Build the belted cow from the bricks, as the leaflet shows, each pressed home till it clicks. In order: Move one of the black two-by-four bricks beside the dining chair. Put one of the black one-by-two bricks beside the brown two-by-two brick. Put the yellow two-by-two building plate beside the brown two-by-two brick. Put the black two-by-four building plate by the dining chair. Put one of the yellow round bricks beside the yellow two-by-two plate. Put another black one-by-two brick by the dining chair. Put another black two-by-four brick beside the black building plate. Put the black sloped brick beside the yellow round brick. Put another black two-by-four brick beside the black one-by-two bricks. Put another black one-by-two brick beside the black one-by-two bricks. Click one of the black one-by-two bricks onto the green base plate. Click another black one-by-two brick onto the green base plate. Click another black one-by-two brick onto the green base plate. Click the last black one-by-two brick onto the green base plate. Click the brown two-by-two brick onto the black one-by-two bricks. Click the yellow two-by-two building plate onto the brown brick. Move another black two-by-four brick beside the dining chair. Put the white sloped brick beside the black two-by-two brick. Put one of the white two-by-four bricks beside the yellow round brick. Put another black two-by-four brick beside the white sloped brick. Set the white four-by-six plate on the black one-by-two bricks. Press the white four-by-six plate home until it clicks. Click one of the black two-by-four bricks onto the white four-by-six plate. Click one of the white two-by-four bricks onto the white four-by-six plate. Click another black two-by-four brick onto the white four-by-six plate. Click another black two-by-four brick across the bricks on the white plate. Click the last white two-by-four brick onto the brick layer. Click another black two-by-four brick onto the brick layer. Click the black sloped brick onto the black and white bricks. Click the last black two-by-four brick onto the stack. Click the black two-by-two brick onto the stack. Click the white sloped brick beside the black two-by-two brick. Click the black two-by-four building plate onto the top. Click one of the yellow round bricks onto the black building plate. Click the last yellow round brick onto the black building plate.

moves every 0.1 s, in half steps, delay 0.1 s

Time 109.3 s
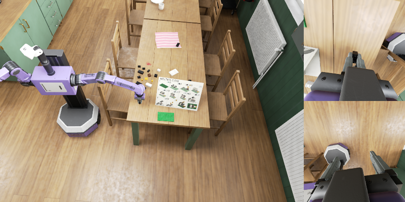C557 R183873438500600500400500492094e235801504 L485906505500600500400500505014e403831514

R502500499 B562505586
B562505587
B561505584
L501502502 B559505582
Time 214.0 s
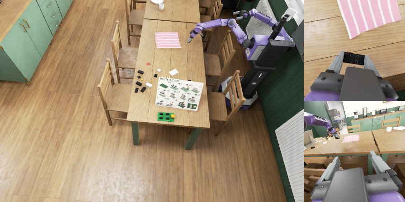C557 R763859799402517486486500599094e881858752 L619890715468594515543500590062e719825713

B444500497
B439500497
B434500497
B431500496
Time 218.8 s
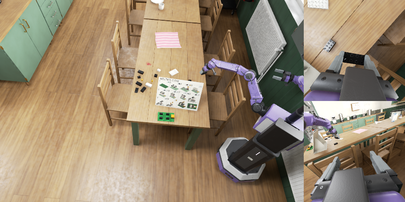C557 R812859564417517553554500584094e872858452 L649890594485594532591500541062e724825528

B421506430
B420506431
R500500500 B421506432
B421506431
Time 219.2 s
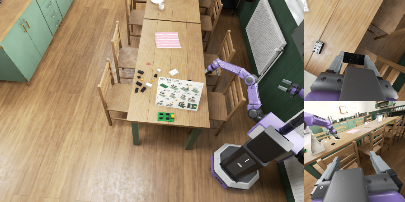C557 R817859532429517569570500572094e852858411 L663890596492594535598500521062e722825515

B422506432
B423505433
B425505435
B427505437
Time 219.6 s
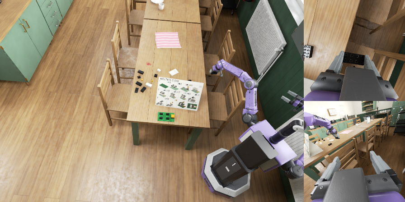C557 R815859505442517580581500558094e832858384 L675890594498594535600500504062e720825506

B429505438
L500500500 B431504442
B434504445
B438504448
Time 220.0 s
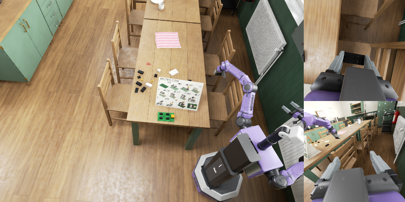C557 R809859478458517589590500543094e803858355 L687890591505594535599500486062e715825496

B441503450
L500500500 B445503455
B448502458
B452502461
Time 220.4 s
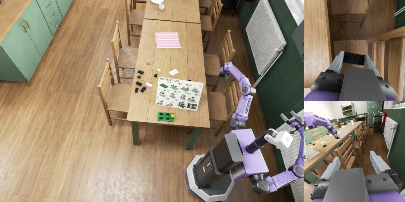C557 R800859456472517595596500528094e774858335 L696890587510594534596500471062e709825488

R501500502 B457502466
R500500503 B462501468
B466501474
L500500500 B471501479
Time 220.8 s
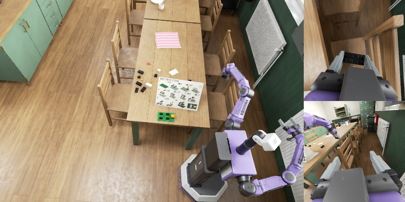C557 R791859442482517597598500518094e751858324 L702890583514594533592500461062e705825483

L498500501 B476500482
R500500500 L498500501 B481500487
L498500501 B486500490
B491500492
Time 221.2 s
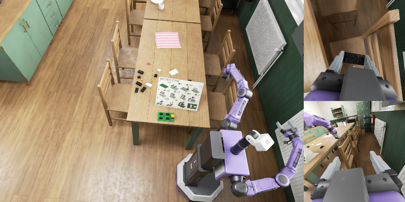C557 R785859436487517598599500513094e738858319 L703890581516594532590500456062e701825481

hold
hold
hold
hold
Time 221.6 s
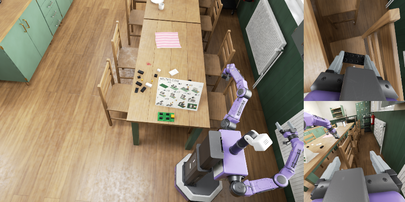C557 R784859435488517598599500512094e735857318 L703890581516594532590500455062e699825481

hold
hold
hold
hold
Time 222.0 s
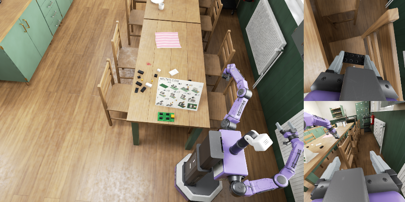C557 R784859434488517598599500512094e735857318 L704890580516594532589500455062e700825480

hold
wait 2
R500490500e500490500 L500488500e500490500
R500472500e500472500 L500472500e500472500
R500452500e500454500 L500452500e500454500
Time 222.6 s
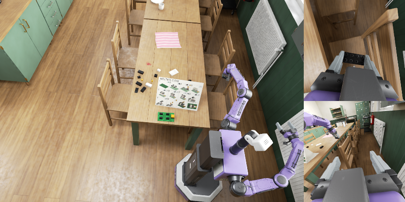C557 R784858435488517598599500512094e735856318 L704888581516594532589500455062e700824480

R499440498e500442500 L499440498e500442500
R499440498e500440500 L499440498e500440500
R499452498e500450500 L499450498e500450500
R500470500 L500470500e500468500
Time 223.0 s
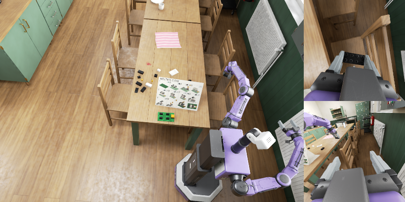C557 R784849434488517598599500512094e735847318 L704879580516594532589500455062e700815480

hold
hold
hold
hold
R499498468493506500500 L520482500508504497500
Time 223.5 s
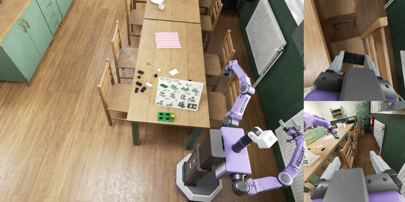C557 R784847435488517598599500512094e735846318 L704878581516594532589500455062e700813480

R497500435484514499500 L542466499514508492500
R494500392477524500500 L569446499523514488500
R491500364472530499500 L588432497530518483500
R489502348468532501500 L598426497533520481500
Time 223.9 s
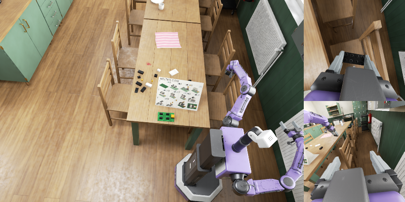C557 R784847428494523597600500506094e735841308 L709874581520591536588500452062e700810478

R489504344464534502500 L599424499533520478500
R489504341464534505500 L590432500530520480500e503470463
R489502341464534505500 L577440500526518481500
R490502338463534507500 L552458499
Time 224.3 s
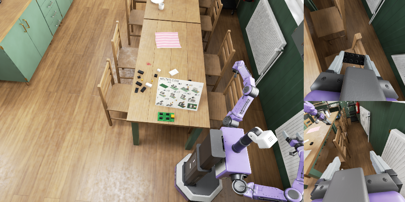C557 R782848404511539591599500488094e726824286 L724863580533581548582500443062e701805471

R490502338464534509500 L530476497510506493500
R487502338464534512500 L512490499
R487500338464534512500
R487500338465534513500
